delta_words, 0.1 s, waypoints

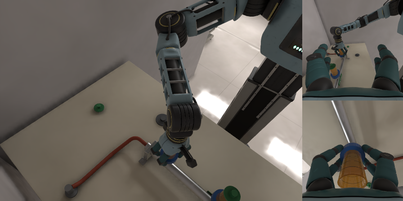R 110 630 259, 0 100 0, -88 0 -48, 41, tips 19 -28 131, 19 28 131, -19 30 131, -19 -30 131. L 424 411 166, -78 7 62, 63 10 77, 112, tips 19 66 131, 19 -66 131, -19 -66 131, -19 66 131. Base. Camera 753, 6 80 60, 100 -8 0

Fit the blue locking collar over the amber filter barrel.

R down 2 away 2 cw 48 close 14t500508498i501488498m501486497r501514497 L left 1 away 1 tipaway 0 B499501500
